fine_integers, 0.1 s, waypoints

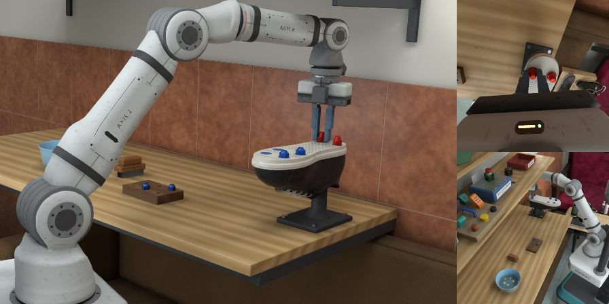R 674 6 190, 0 0 -100, 57 -82 0, 16. Base. Camera -330 -1206 478, 52 83 -21, 85 -52 4
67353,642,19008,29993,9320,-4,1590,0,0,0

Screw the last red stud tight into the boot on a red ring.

67457,813,18808,31114,4295,-15,11,83,0,-7
